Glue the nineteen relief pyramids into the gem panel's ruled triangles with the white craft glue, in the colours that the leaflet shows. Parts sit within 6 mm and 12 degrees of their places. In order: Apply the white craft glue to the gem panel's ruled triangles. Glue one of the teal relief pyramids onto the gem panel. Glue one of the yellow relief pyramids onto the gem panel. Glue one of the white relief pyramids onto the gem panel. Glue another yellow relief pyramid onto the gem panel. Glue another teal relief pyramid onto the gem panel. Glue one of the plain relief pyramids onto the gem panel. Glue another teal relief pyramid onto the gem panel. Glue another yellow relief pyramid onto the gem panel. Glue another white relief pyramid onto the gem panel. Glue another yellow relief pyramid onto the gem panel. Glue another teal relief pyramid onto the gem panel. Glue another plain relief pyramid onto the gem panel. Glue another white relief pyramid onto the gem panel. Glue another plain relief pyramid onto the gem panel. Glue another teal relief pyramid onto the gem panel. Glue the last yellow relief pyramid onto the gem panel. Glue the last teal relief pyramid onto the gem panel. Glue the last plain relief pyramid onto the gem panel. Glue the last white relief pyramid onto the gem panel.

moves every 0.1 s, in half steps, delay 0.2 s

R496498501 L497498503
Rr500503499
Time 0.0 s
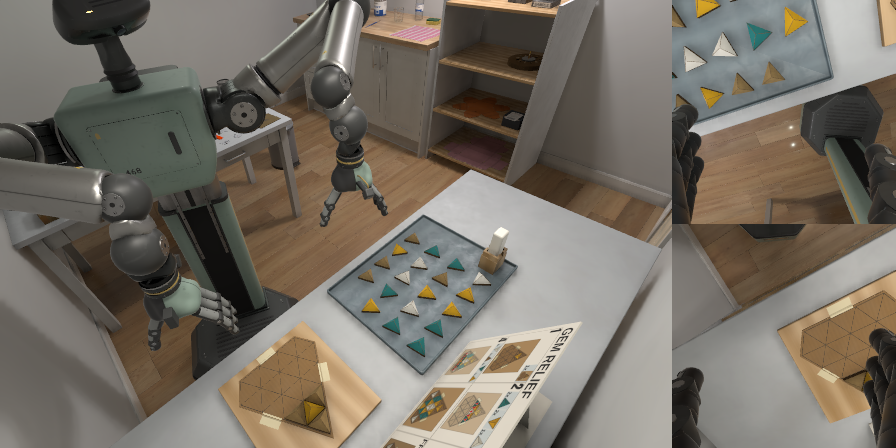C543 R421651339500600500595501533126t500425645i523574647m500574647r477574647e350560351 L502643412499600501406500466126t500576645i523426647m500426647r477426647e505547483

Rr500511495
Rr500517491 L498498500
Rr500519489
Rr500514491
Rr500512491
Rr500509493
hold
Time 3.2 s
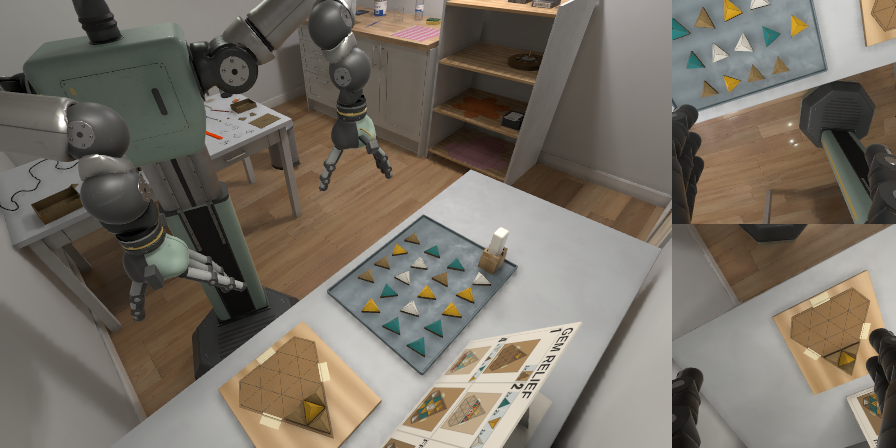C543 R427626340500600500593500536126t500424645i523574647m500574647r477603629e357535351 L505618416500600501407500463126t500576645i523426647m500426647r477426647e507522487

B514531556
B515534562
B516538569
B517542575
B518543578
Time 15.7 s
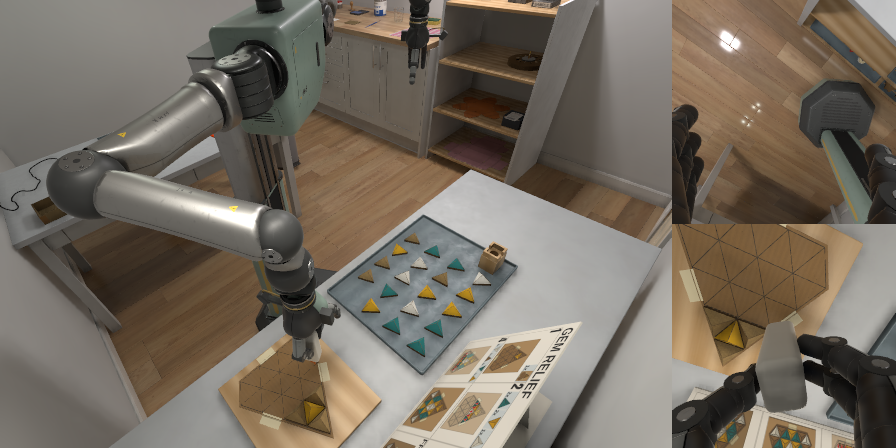C543 R475664336503600499537500593023t500479645i523519646m500520647r477578645e407571352 L562618569499600500474500403126t500576645i523426647m500426647r477426647e506521611

R425498452501520504500
R447498469499514502500
R476500487
R494498499500502500500
hold
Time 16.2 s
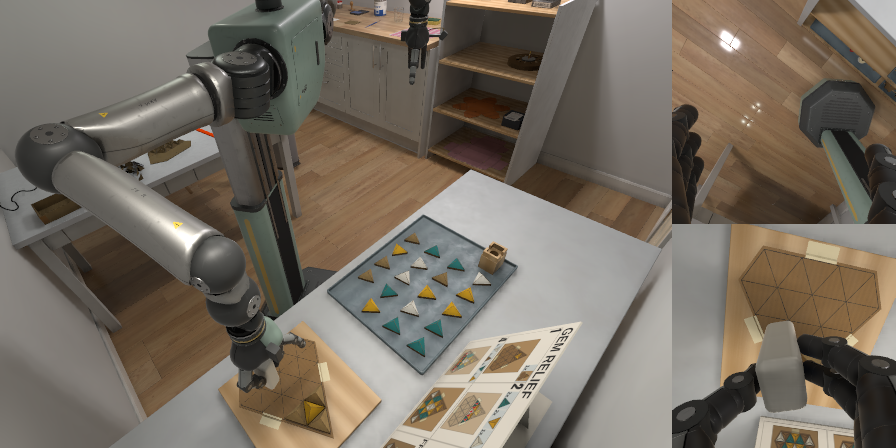C543 R456664324500600500553500585023t500479645i523519646m500520647r477578645e399563357 L562618568499600500474500403126t500576645i523426647m500426647r477426647e507521611

hold
R499530486
R497558472
R498556474500500502500
R500532484
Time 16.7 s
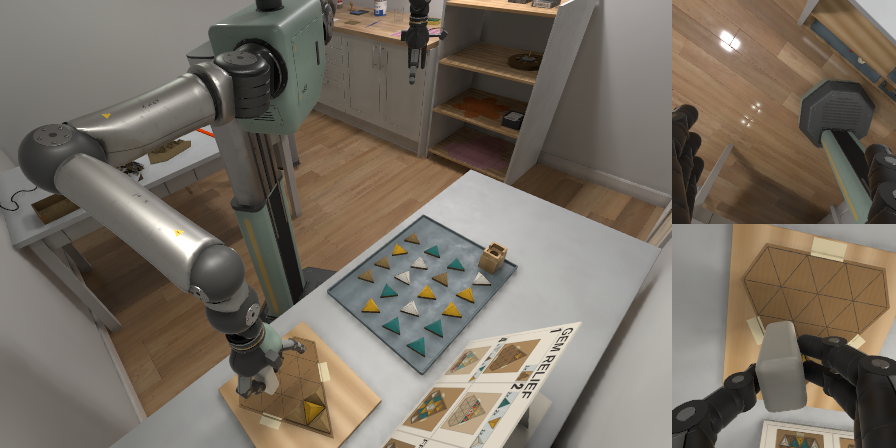C543 R456669322500600500553500585023t500479645i523519646m500520647r477578645e400563357 L562618569499600500474500403126t500576645i523426647m500426647r477426647e507521611

R503502495
R507480504
R522480507
R534492506
R530510505
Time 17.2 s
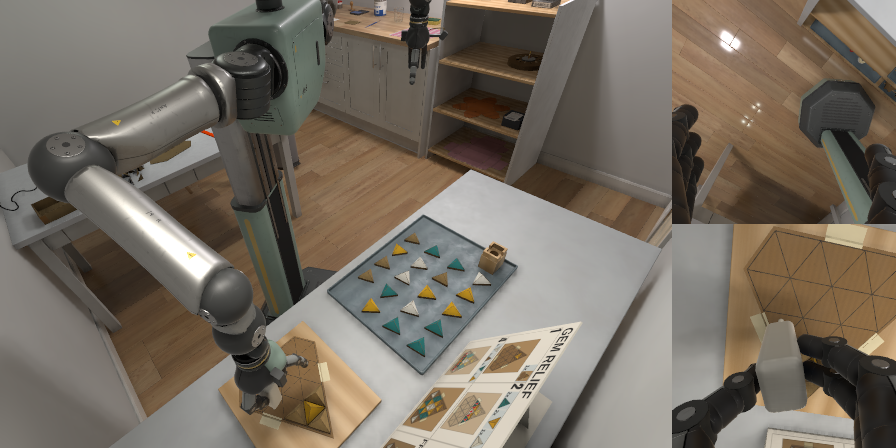C543 R458673319500600500554500584023t500479645i523519646m500520647r477578645e404564354 L562618568499600500474500403126t500576645i523426647m500426647r477426647e507521611

R517520504
R508504508
R501480514
R503478530e487504507
R506492544
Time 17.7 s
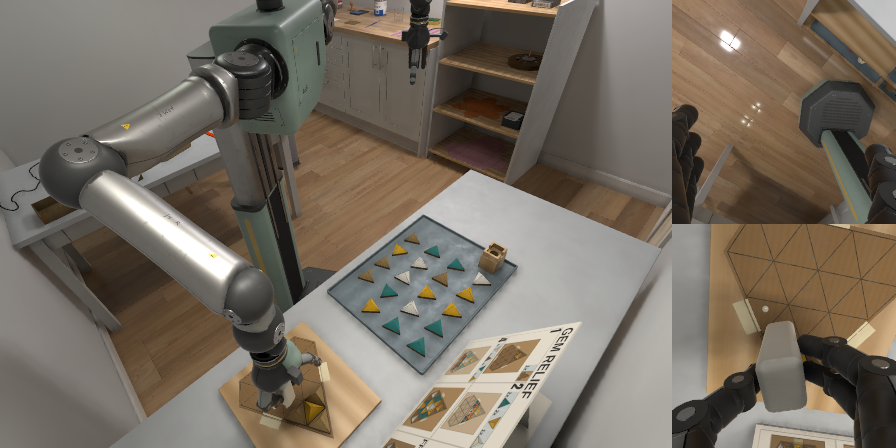C543 R464674320499600500553500585023t500479645i523519646m500520647r477578645e409565351 L563618568499600500474500403126t500576645i523426647m500426647r477426647e507521611

R508510535
R507518521
R508504508
R509482504
R522482505
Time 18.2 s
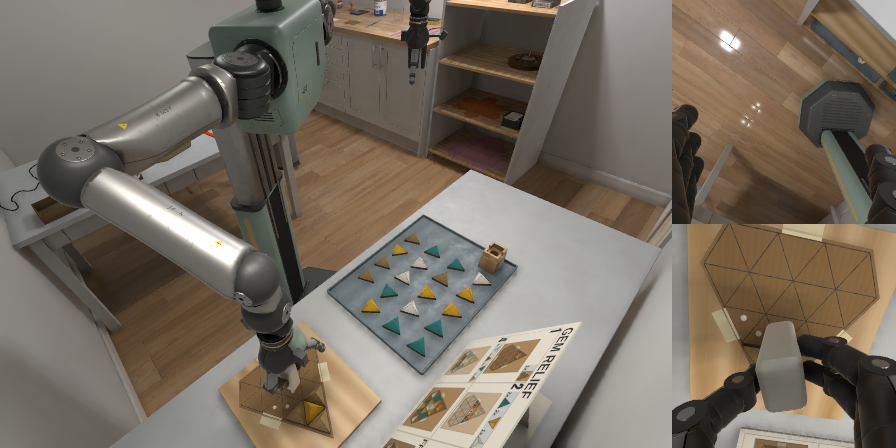C543 R466675327499600500553500585023t500479645i523519646m500520647r477578645e408566352 L563618569499600500474500403126t500576645i523426647m500426647r477426647e506521611

R532492507
R528510506
R517518504
R508502506
R503482514
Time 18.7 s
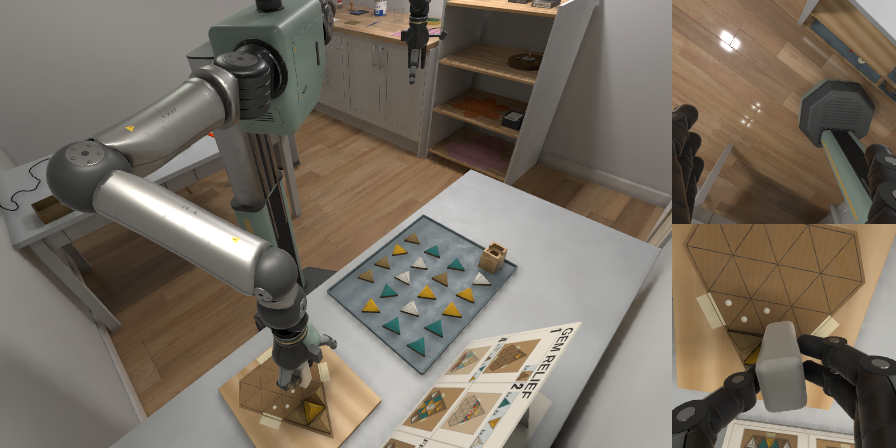C543 R472674328499600500553500585023t500479645i523519646m500520647r477578645e412566350 L562618569499600500474500403126t500576645i523426647m500426647r477426647e506521611

R503480530
R506492544
R508510535
R505518521
R500502516
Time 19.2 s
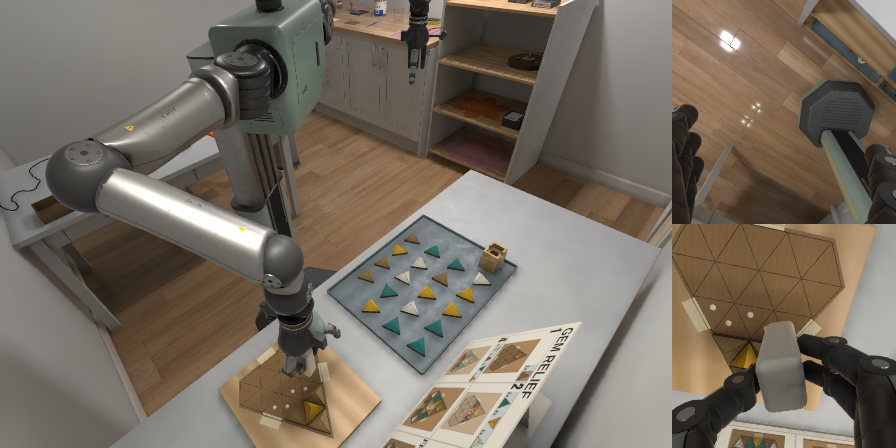C543 R474673335500600500554500584023t500479645i523519646m500520647r477578645e412566350 L562618569499600500474500403126t500576645i523426647m500426647r477426647e506521611

R495482522
R486482546e478500509
R483494566e478502509
R486508555
R493518530
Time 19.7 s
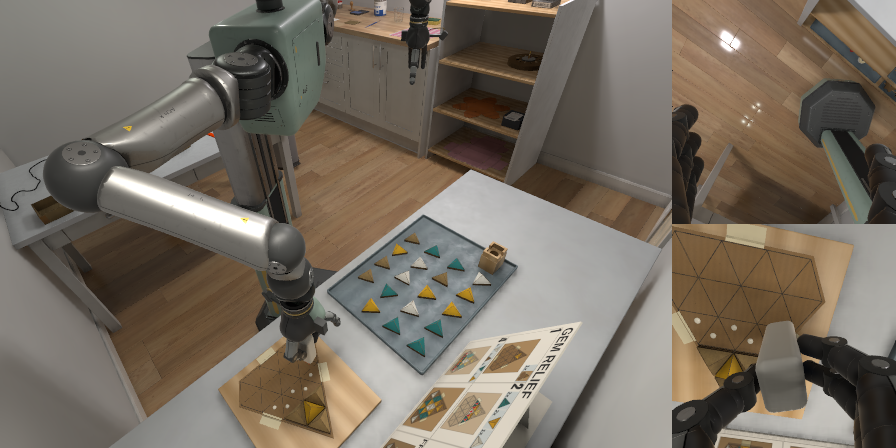C543 R473673343500600500553500585023t500479645i523519646m500520647r477578645e410566350 L562618568499600500474500403126t500576645i523426647m500426647r477426647e506521611

R494504508
R496484491
R492482473
R487492462
R486510468
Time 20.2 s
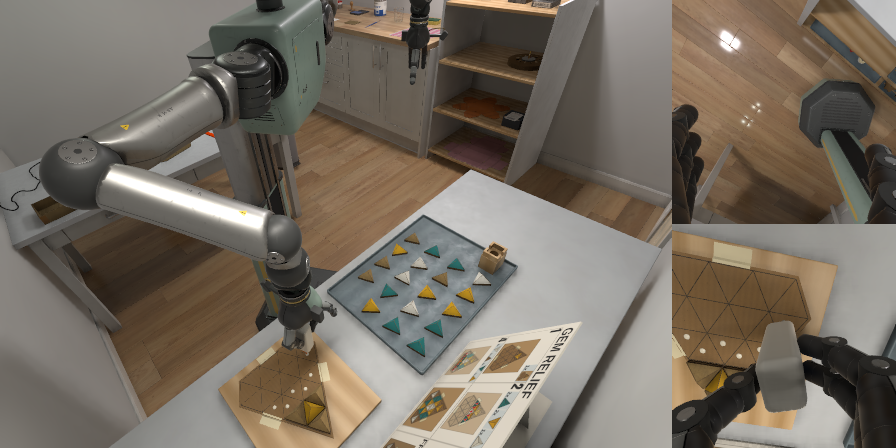C543 R472673347500600500553500585023t500479645i523519646m500520647r477578645e408566351 L563618568499600500474500403126t500576645i523426647m500426647r477426647e507521611

R491518481
R494502493
R487482497
R473482498
R461494499
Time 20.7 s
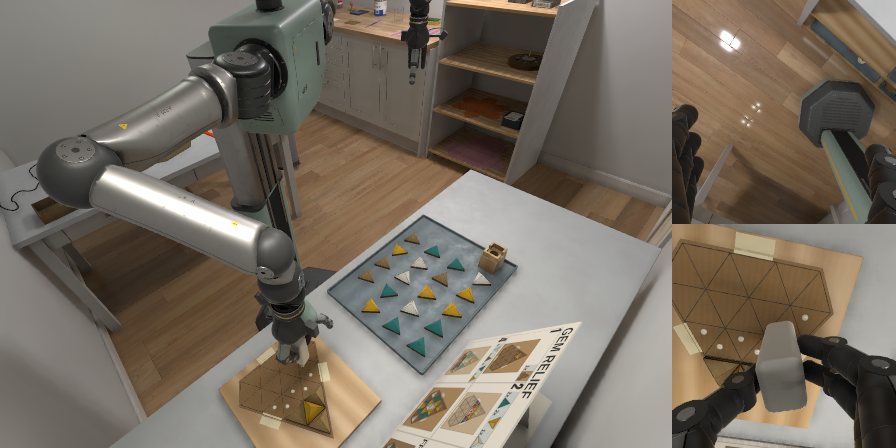C543 R470674341500600500553500585023t500479645i523519646m500520647r477578645e408565352 L563618568499600500474500403126t500576645i523426647m500426647r477426647e507521611

R467510500e480502511
R481518498
R492502494
R495482487
R492482473
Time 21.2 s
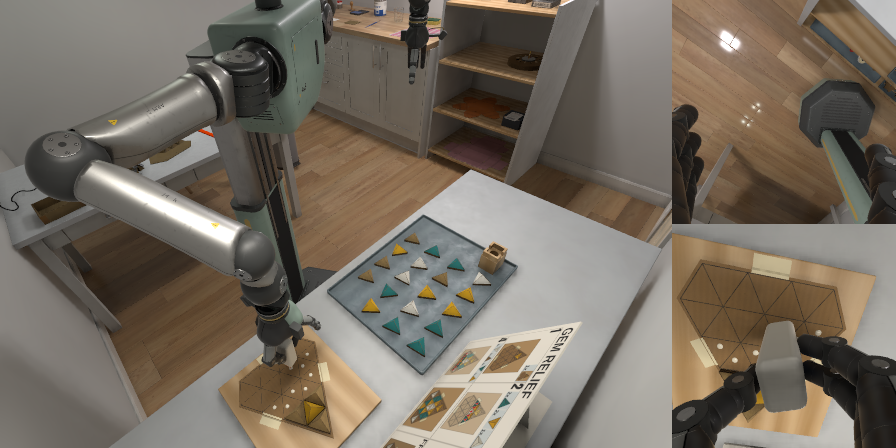C543 R462675340500600500553500585023t500479645i523519646m500520647r477578645e402565355 L562618569499600500474500403126t500576645i523426647m500426647r477426647e507521611

R485494464
R489510470
R492518483
R492502492
R487482497
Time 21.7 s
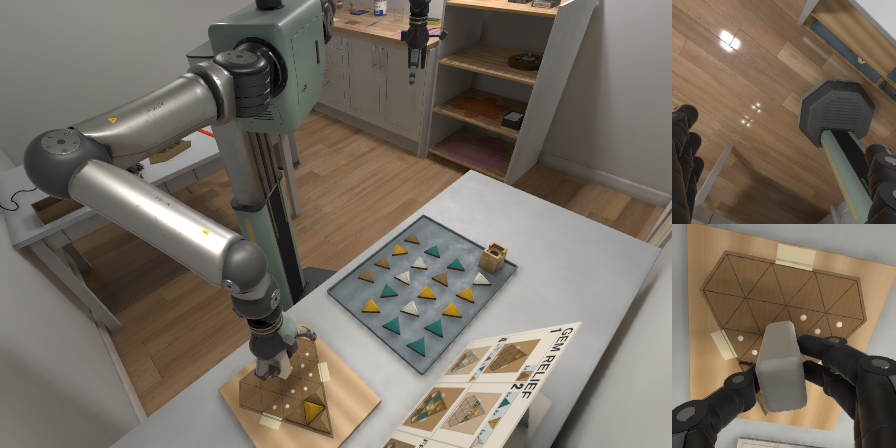C543 R460674333500600500554500584023t500479645i523519646m500520647r477578645e402564355 L562618569499600500474500403126t500576645i523426647m500426647r477426647e507521611

R473480500
R463492499
R467510500e480504513
R479520499e495506503
R492502494e500502500
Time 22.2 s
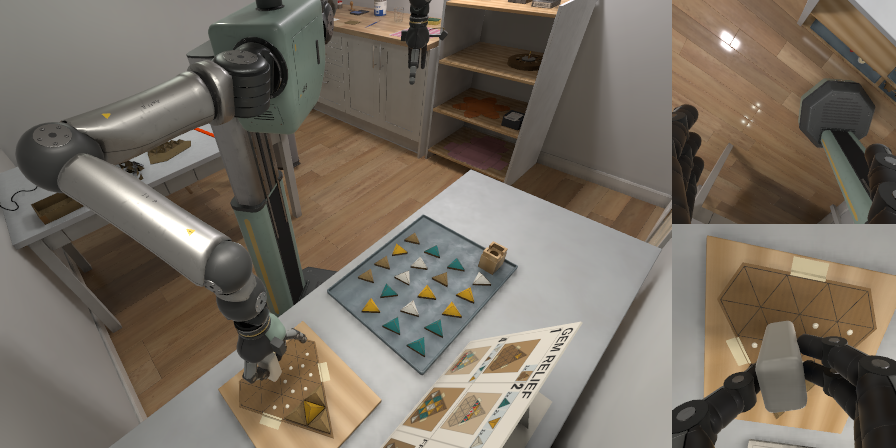C543 R454673332499600500554500584023t500479645i523519646m500520647r477578645e399562357 L562618569499600500474500403126t500576645i523426647m500426647r477426647e507521611

R495482487
R492482473
R487494464
R489510472
R494518483
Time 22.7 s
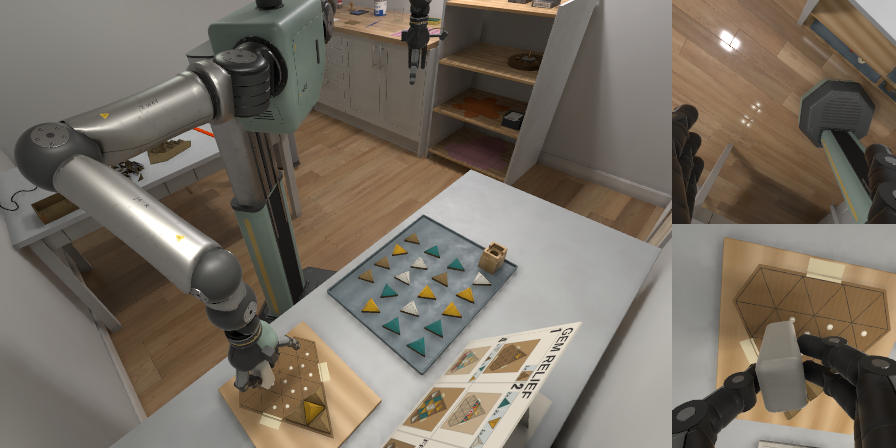C543 R452673327499600500554500584023t500479645i523519646m500520647r477578645e397563358 L563618569499600500474500403126t500576645i523426647m500426647r477426647e507520611

R492502492
R487482497
R471480499
R461492499
R469510499e488502509
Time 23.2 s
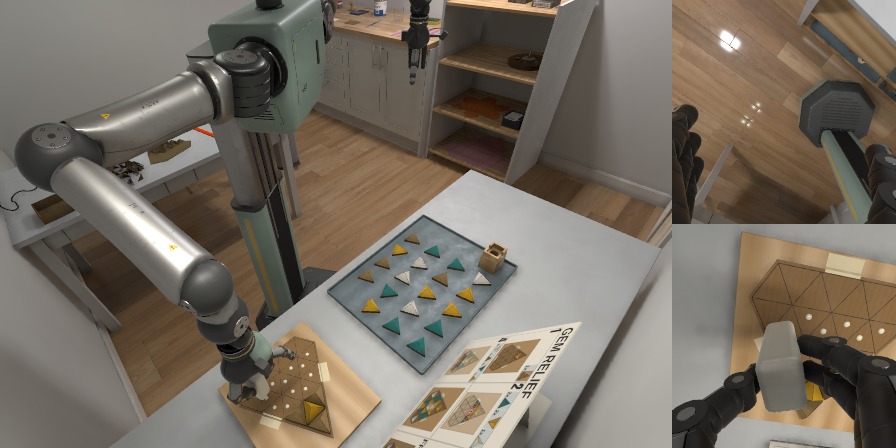C543 R449673323500600500553500585023t500479645i523519646m500520647r477578645e398562358 L563618568499600500474500403126t500576645i523426647m500426647r477426647e507520611

R482518500e497510503
R492502500
R498480500
R499480502
hold
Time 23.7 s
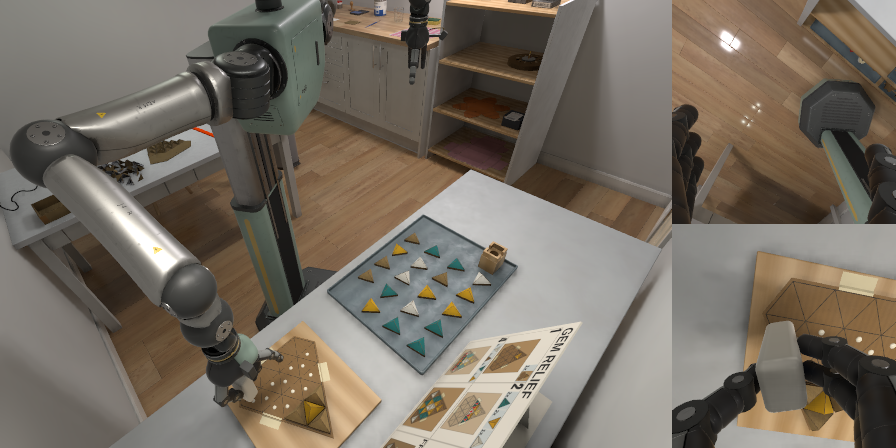C543 R443674322500600500553500585023t500479645i523519646m500520647r477578645e395562360 L562618568499600500474500403126t500576645i523426647m500426647r477426647e507521611

hold
hold
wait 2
R500498502
R501498504
hold
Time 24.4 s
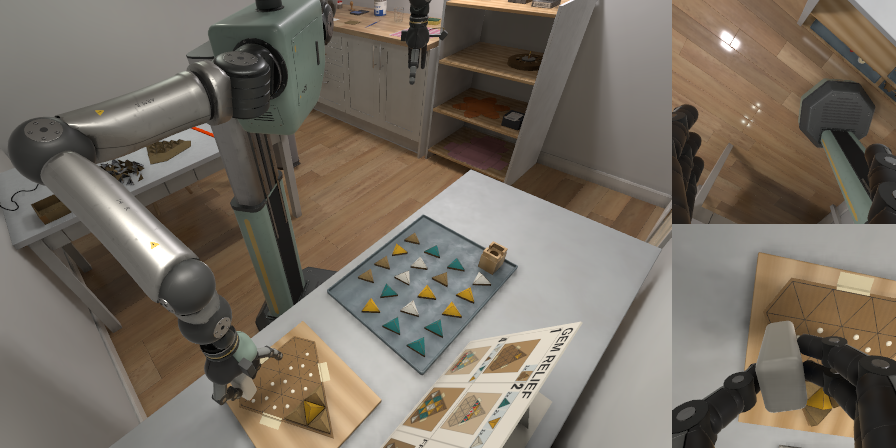C543 R443672323499600500553500584023t500479645i523519646m500520647r477578645e394561361 L562618568499600500474500403126t500576645i523426647m500426647r477426647e507521611

hold
hold
R481498517500498498500
R466502529
R469512524
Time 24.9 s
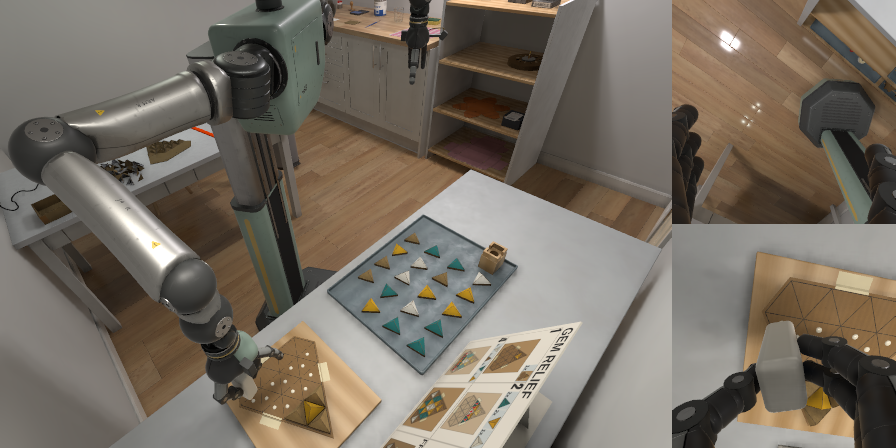C543 R444672323500600500553500585023t500479645i523519646m500520647r477578645e394562361 L563618568499600500474500403126t500576645i523426647m500426647r477426647e507521611

R483518514
R497502511
R501482514
R505482528
R510494541e486502512
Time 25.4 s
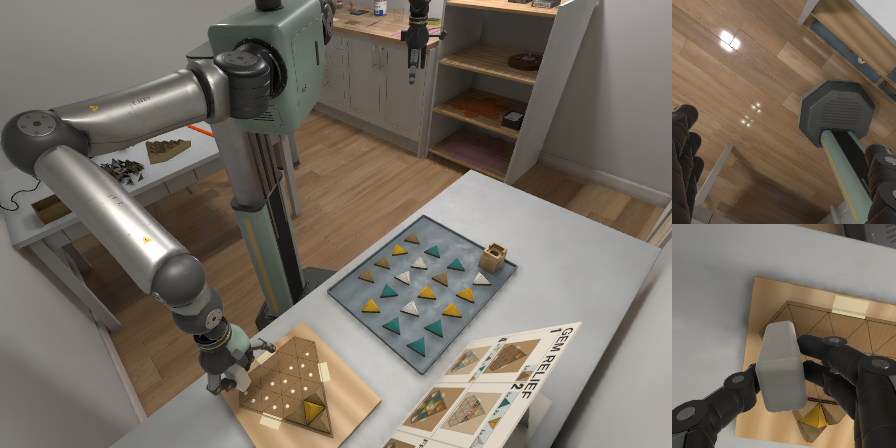C543 R439674328500600500553500585023t500479645i523519646m500520647r477578645e390560364 L562618569499600500474500403126t500576645i523426647m500426647r477426647e507521611

R506508535
R503516522i500495499m500490497
R507504511
R513484503
R523482503
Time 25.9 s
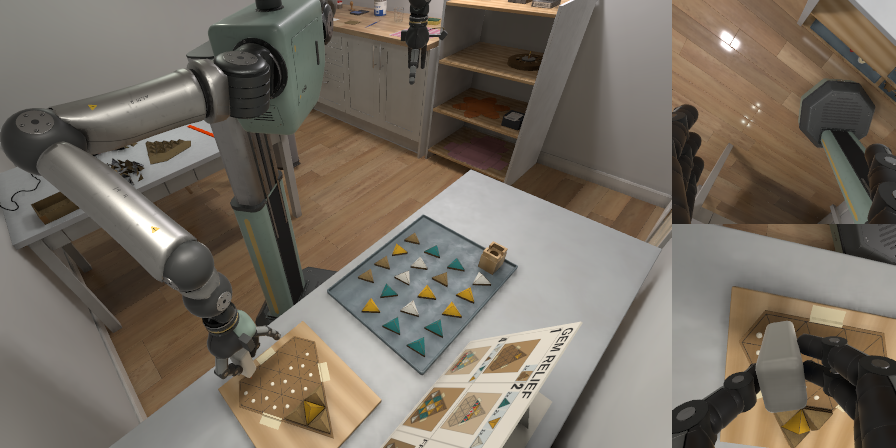C543 R441675335500600500553500585023t500479645i523519647m500520647r477578645e388560366 L562618569499600500474500403126t500576645i523426647m500426647r477426647e507521611

R532494507
R528510506
R517518504
R508502506
R503482514
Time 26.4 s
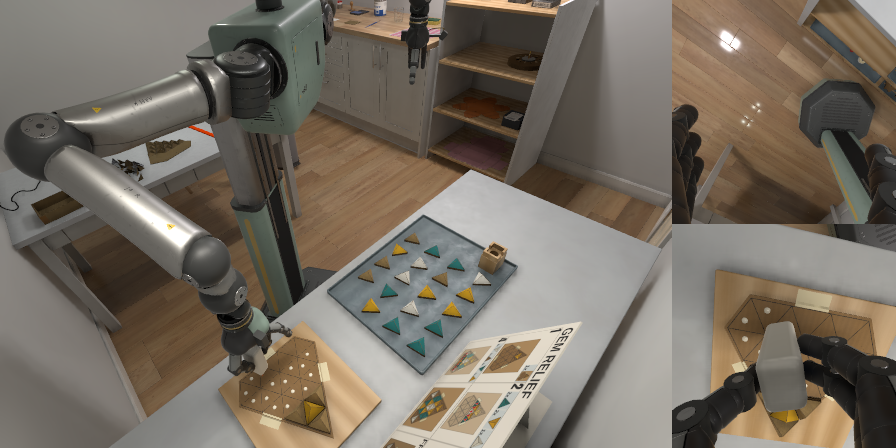C543 R447674336500600500553500585023t500479645i523519647m500520647r477578645e392561363 L563618569499600500474500403126t500576645i523426647m500426647r477426647e507521611

R503482530e490498509
R508494543e491502506
R508510535e503508497
R505518519
R506502509
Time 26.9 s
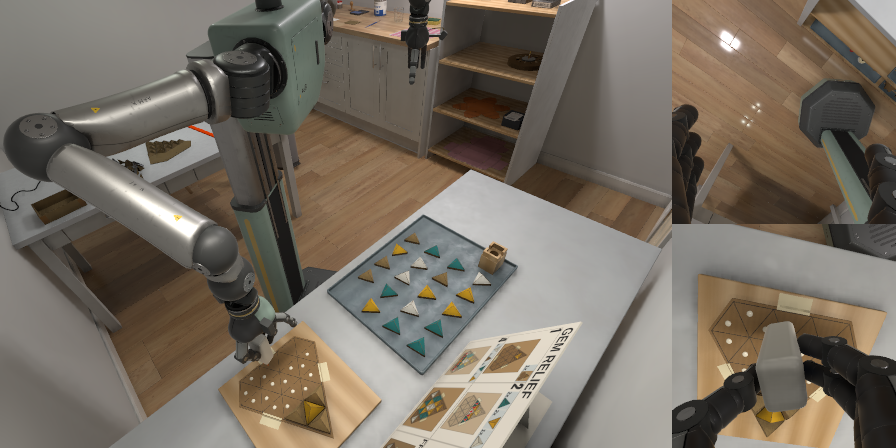C543 R450673343500600500553500585023t500479645i523519647m500520647r477578645e391561363 L562618569499600500474500403126t500576645i523426647m500426647r477426647e507521611

R511484503
R522482505
R535492508
R528510506
R517518502
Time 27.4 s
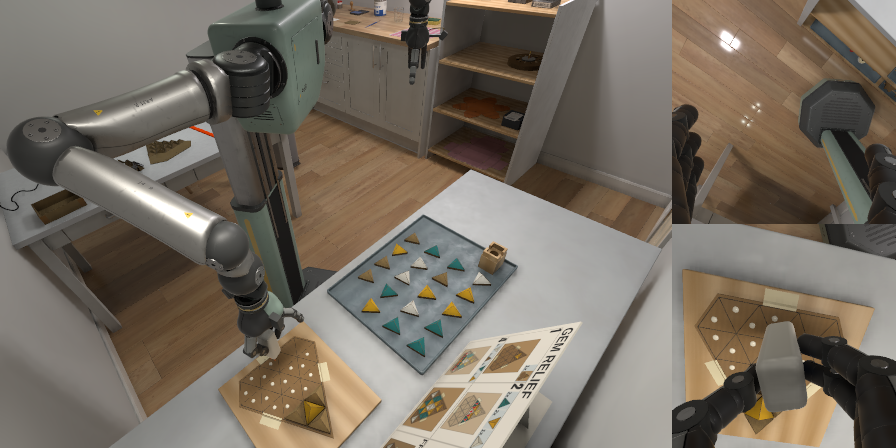C543 R454673345500600500553500585023t500479645i523519647m500520647r477578645e393562362 L562618569499600500474500403126t500576645i523426647m500426647r477426647e507521611

R506502507
R501482514
R503482530e491502506
R508494541e500508500
R510510535
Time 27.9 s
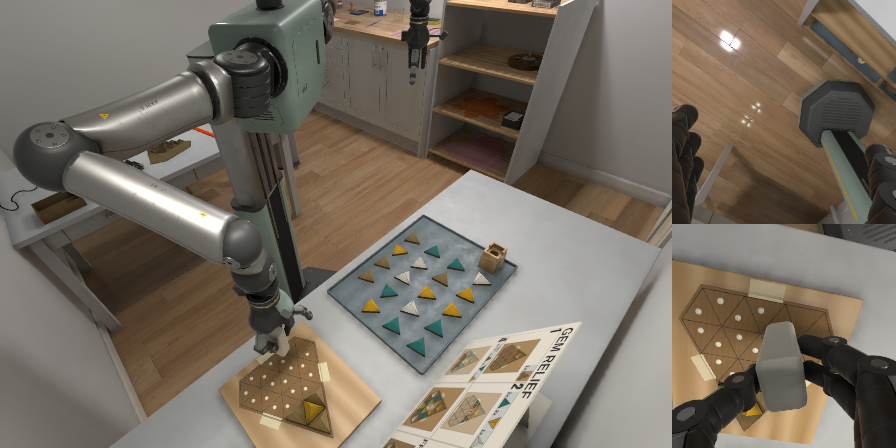C543 R458673347500600500553500585023t500479645i523519647m500520647r477578645e397562359 L562618568499600500474500403126t500576645i523426647m500426647r477426647e507521611

R507518521
R506504509
R509482504
R522482505
R532494507
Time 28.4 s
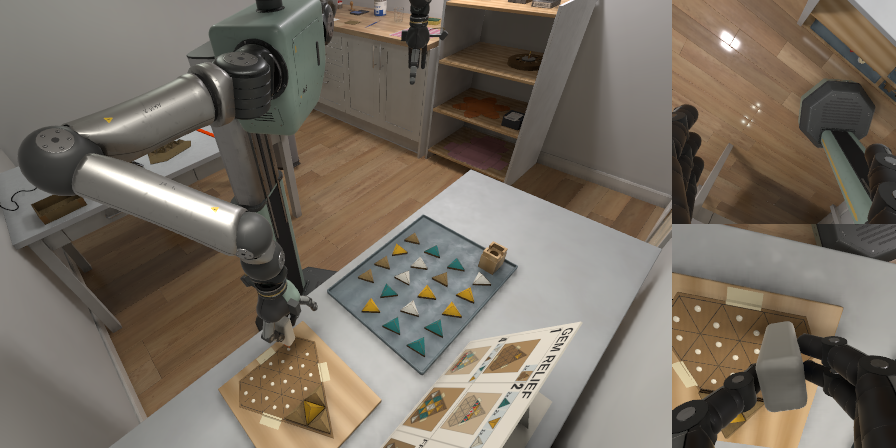C543 R461674353500600500553500585023t500479645i523519647m500520647r477578645e398564358 L563618568499600500474500403126t500576645i523426647m500426647r477426647e507521611

R528510504
R517518502
R504504501
R500480502
R508454508500498498500
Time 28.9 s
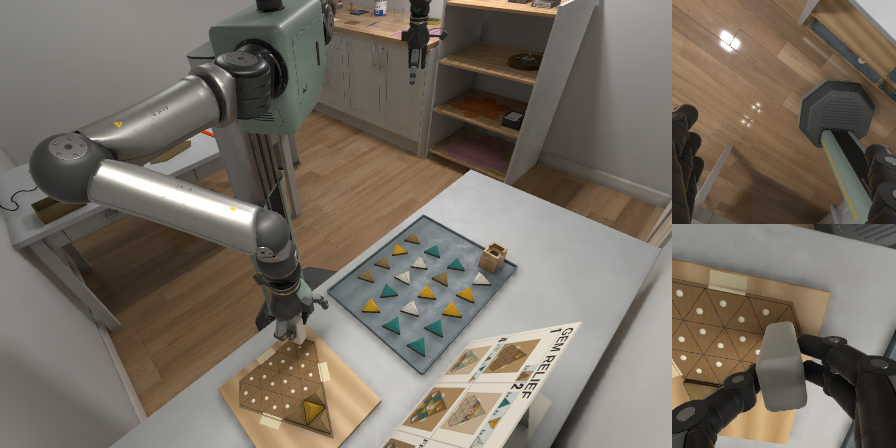C543 R467675354500600500553500585023t500479645i523519647m500520647r477578645e404565354 L563618569499600500474500403126t500576645i523426647m500426647r477426647e507521611

R522440515500492498500
R554456528500484498500
R584480540498476499500
R597494545497472497500
R598498547499470496500
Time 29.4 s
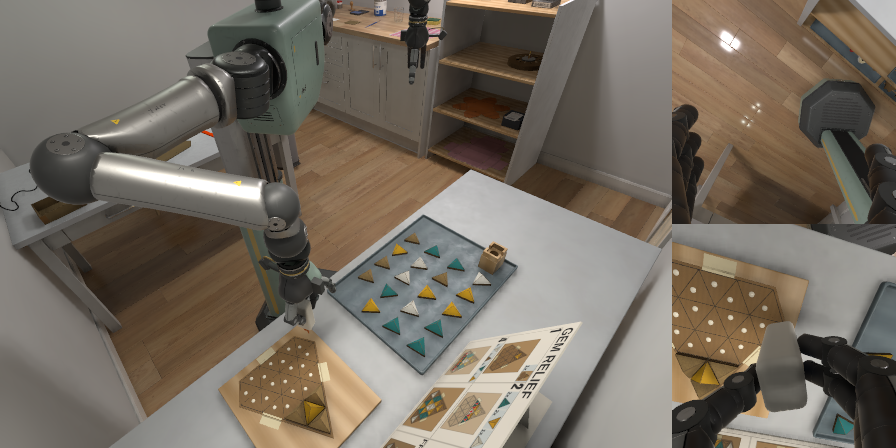C543 R476665358502600499545500589023t500479645i523519647m500520647r477578645e406565353 L562618569499600500474500403126t500576645i523426647m500426647r477426647e506521611

R596498547499470496500
R591496546499472494500
R592494548499472494500
R594494547499472494500e608510488
R595496545501472496500
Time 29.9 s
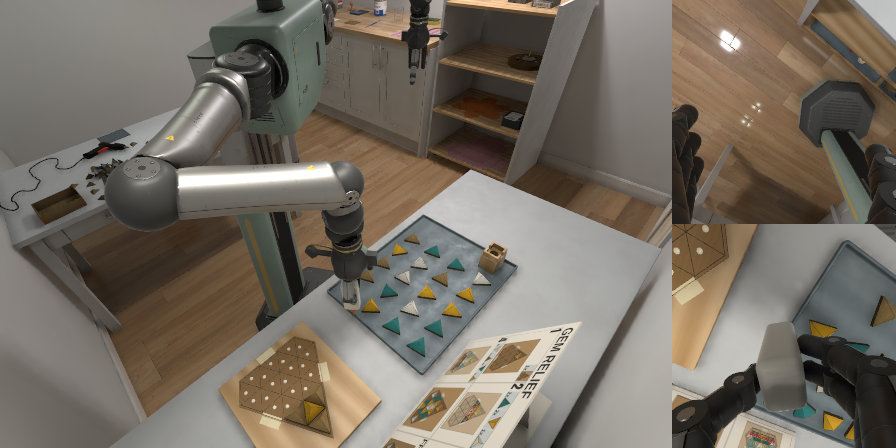C543 R503664370506600499519500598023t500479645i523519647m500520647r477578645e433570343 L563618569499600500474500403126t500576645i523426647m500426647r477426647e506521611

R597496545501470496500
R596498547501470494500
R591498546499472494500
R591496546499472494500
R593494545501472496500e595502529
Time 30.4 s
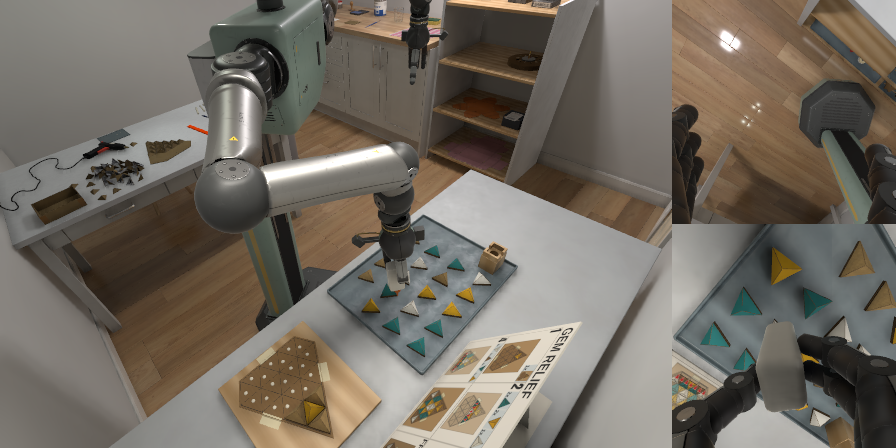C543 R530664382510599501492500600023t500479645i523519647m500520647r477578645e461573343 L563618569499600500474500403126t500576645i523426647m500426647r477426647e506521611

R595492545501474496500e595498535
R593492545499474496500e594498541
R594490547498476499500e596498549
R594488547498478499500e598488557
R594486547496478501500e598474567
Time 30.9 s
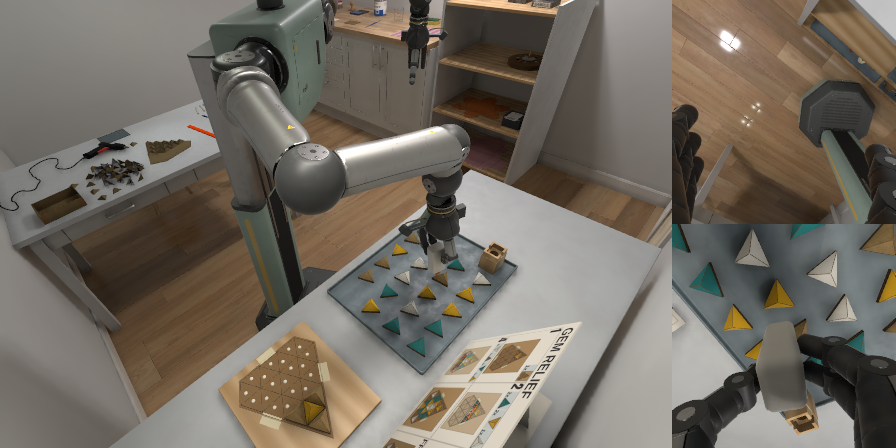C543 R556663394512599504467501594023t500479645i523519647m500520647r477578645e487573351 L563618569499600500474500403126t500576645i523426647m500426647r477426647e506521611

R593484545494478501500e596474576
R594484547494480501500e592470583
R593486545494480499500e584466593
R593484544494480499500
R586488541494482499500
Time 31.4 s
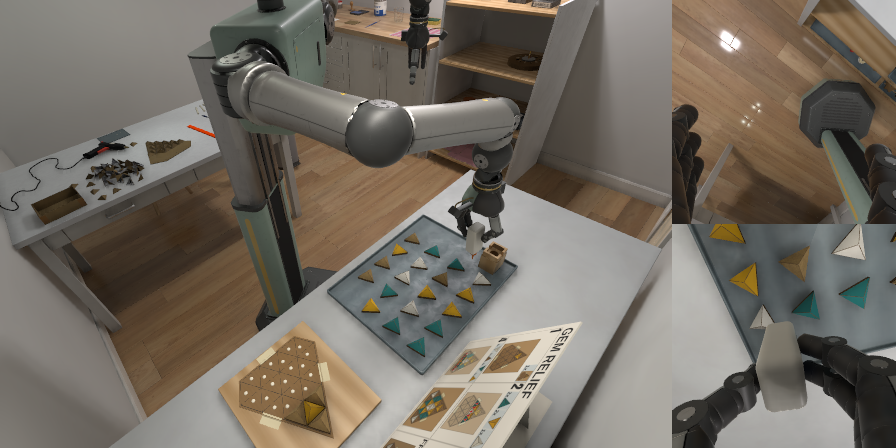C543 R582660407509600502449503586023t500479645i523519647m500520647r477578645e512567370 L563618569499600500474500403126t500576645i523426647m500426647r477426647e506521611

R559510531495486497500
R528532516497492495500
R505548503499498494500
R493548498499500494500
R493528498
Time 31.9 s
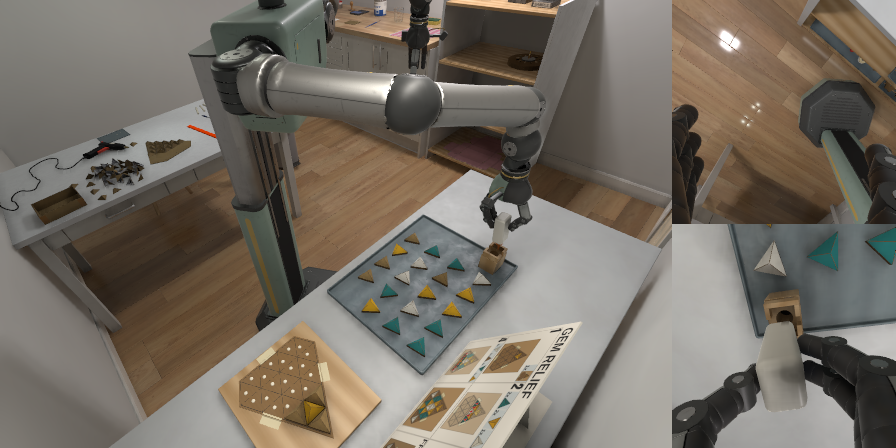C543 R600663415510599499438508578023t500479645i523519647m500520647r477578645e527566390 L563618569499600500474499403126t500576645i523426647m500426647r477426647e506521612

R496508499
hold
hold
hold
Rt500508498i500494498m500490496
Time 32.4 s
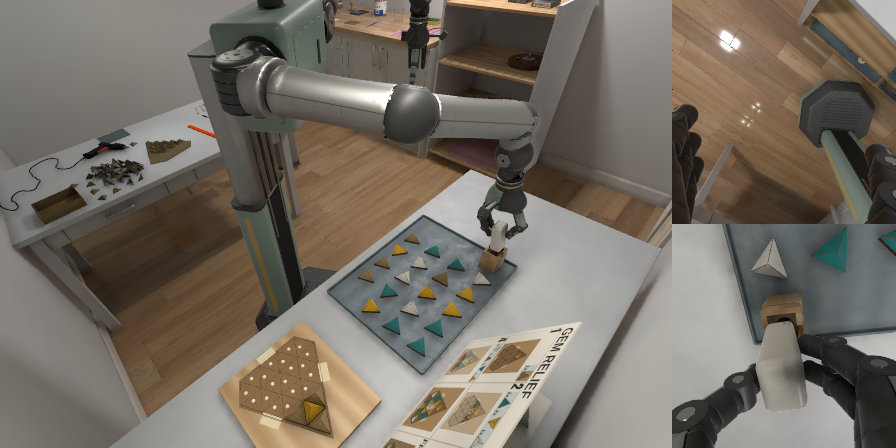C543 R599669415512599498438509578023t500479645i523519647m500520647r477578645e526570390 L563618569499600500474500403126t500576645i523426647m500426647r477426647e506521612

hold
R495496495
hold
hold
hold
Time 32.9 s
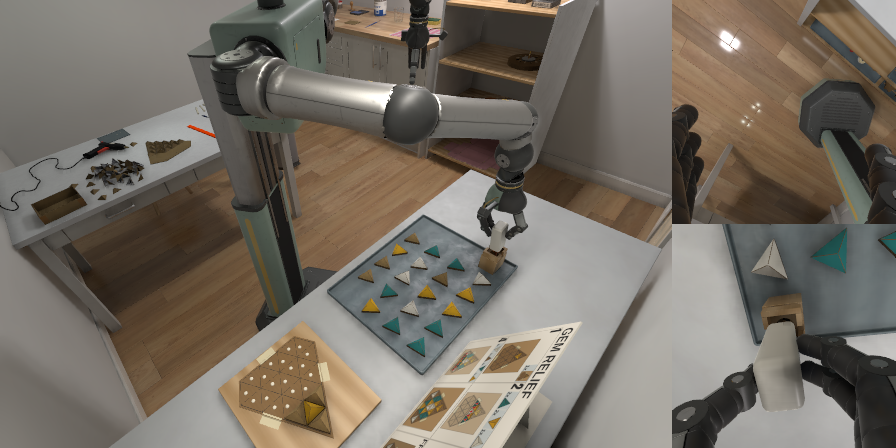C543 R599668415512599498438509578023t500478645i523518646m500519646r477578645e526570390 L563618569499600500474500403126t500576645i523426647m500426647r477426647e506521612

R497504497 Le501508494
R497510497
R495510497
R498502499
R491502498
R489500498500500502500
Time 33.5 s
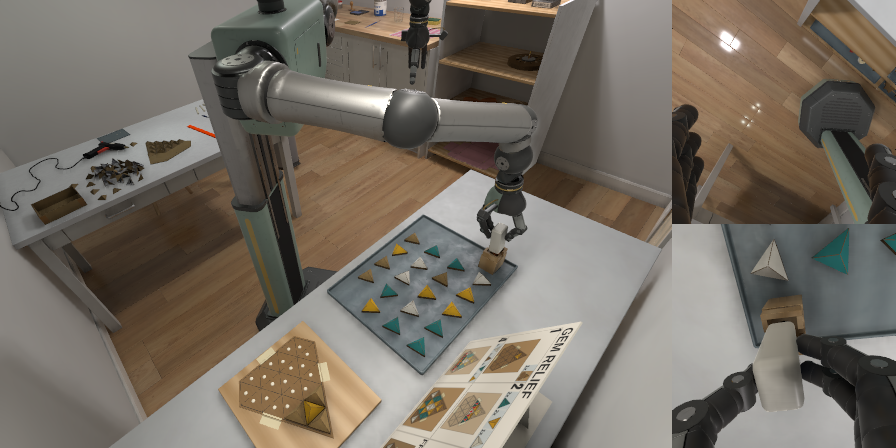C543 R599670415513599498438509578023t500478645i523518646m500519646r477578645e526572389 L563618569499600500474500403126t500576645i523426647m500426647r477426647e505522611

R493500498501500506500
R501502498503500512500
R508506498502500516500
R510508498502500518500
hold
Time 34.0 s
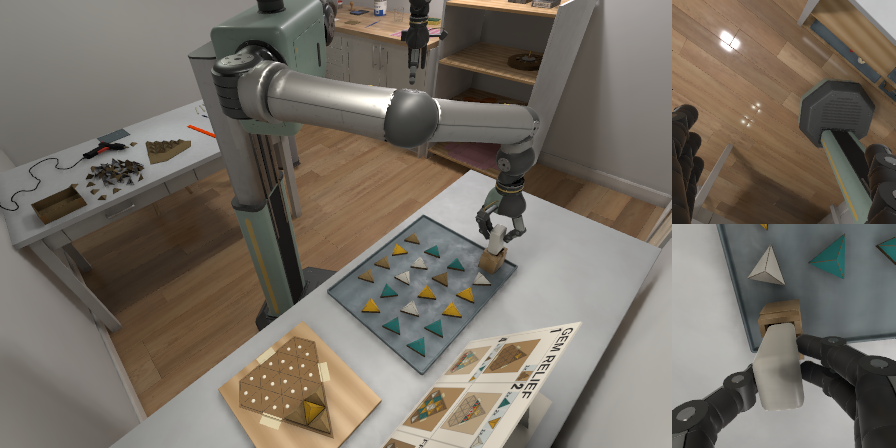C543 R598671414508600499438506578023t500478645i523518646m500519646r477578645e527573392 L563618569499600500474500403126t500576645i523426647m500426647r477426647e506522611

R498504500i500496499m500492498
hold
hold
R492496500499500494500
R490488500497500488500
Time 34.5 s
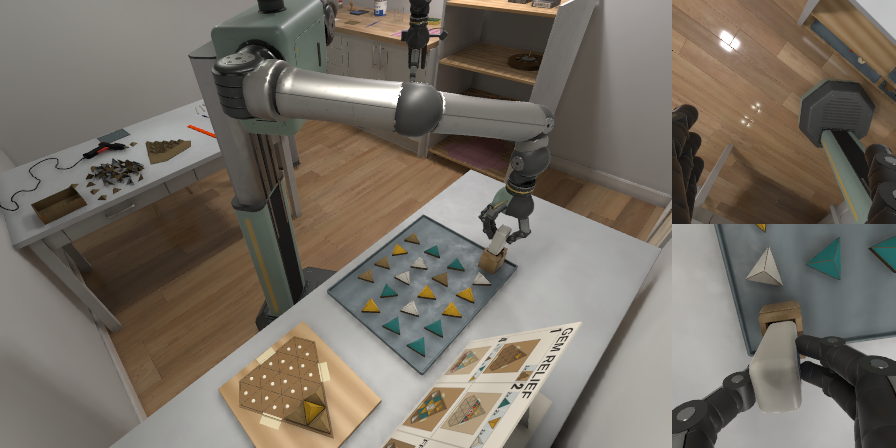C543 R600671414500600500438500578023t500478645i523517646m500519646r477578645e531574402 L563618569499600500474500403126t500576645i523426647m500426647r477426647e506522611

R487488499496500484500
R488490501498500482500
R490492500
R496494501501502496500
hold
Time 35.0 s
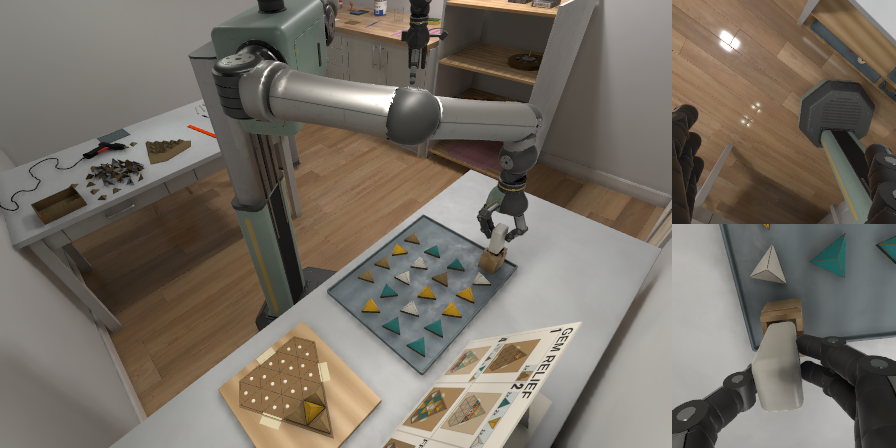C543 R599670414510599498438508578023t500478645i523518646m500519646r477578645e527572391 L563618569499600500474499403126t500576645i523426647m500426647r477426647e506522611

hold
hold
R495498497t500510497m500492498
hold
R495498497
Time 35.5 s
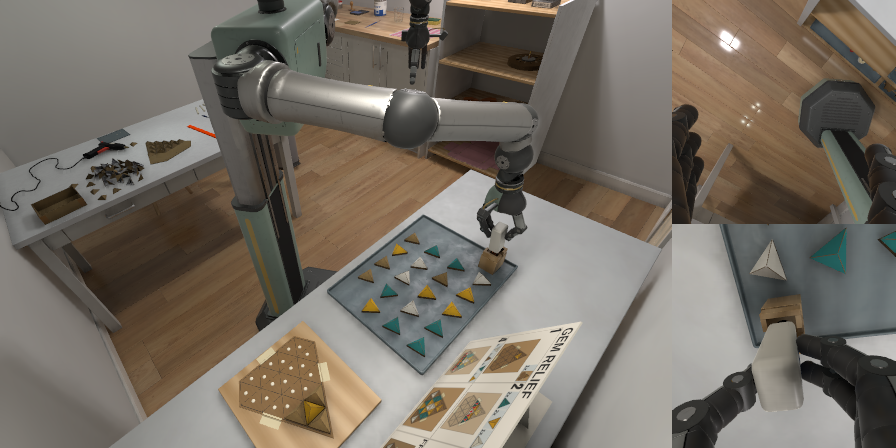C543 R599670415512599498439509579023t500478645i523518646m500519646r477578645e526572390 L563618569499600500474499403126t500576645i523426647m500426647r477426647e506522611

hold
hold
R500500498500498500500
R501502498
R500502500
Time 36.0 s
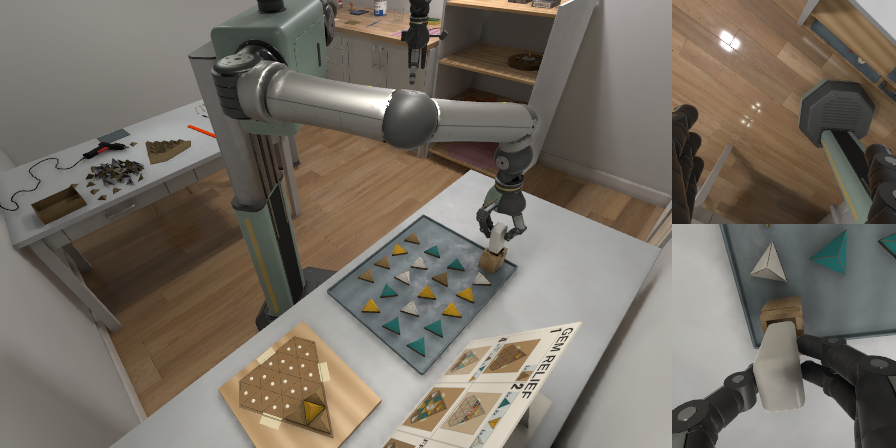C543 R599670414512599498439509579023t500479645i523518647m500520646r477578645e526572389 L563618569499600500474500403126t500576645i523426647m500426647r477426647e506522611

R496502501
R489500498500500498500
R485500497500500500500
R491500498501500506500
R500502498501500512500
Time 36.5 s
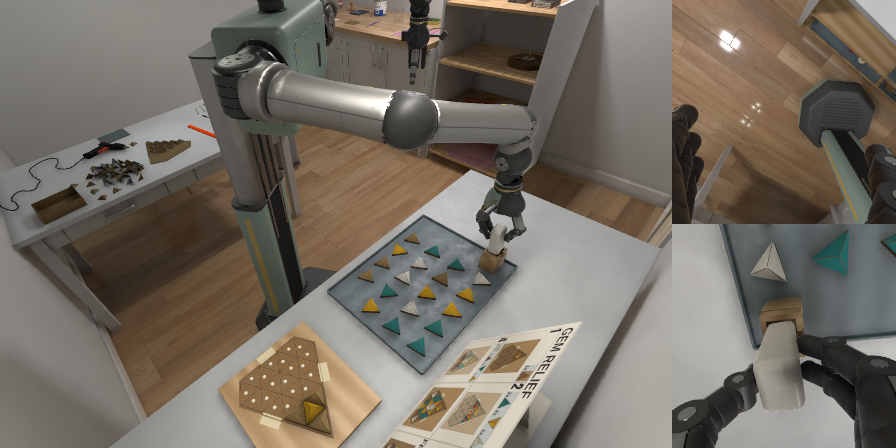C543 R598671414512599498438509578023t500479645i523518647m500520646r477578645e526573389 L563618569499600500474500403126t500576645i523426647m500426647r477426647e506522611

R508506498502500516500
R512508499502500516500
R508506500502500510500
R500504500501500504500
hold
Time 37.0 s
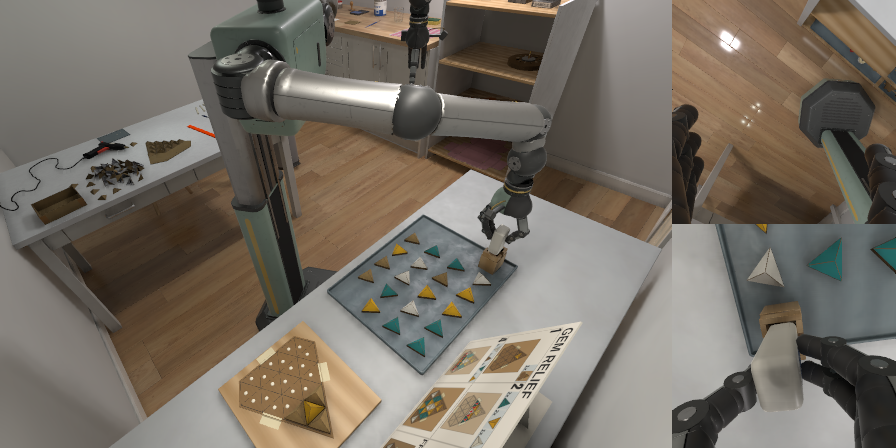C543 R600671414501600500438501578023t500479645i523518646m500520646r477578645e530574400 L563618569499600500474500403126t500576645i523426647m500426647r477426647e506522611

hold
R493496498499500494500
R490488500499500488500
R490488500498500482500
R490490500498500482500
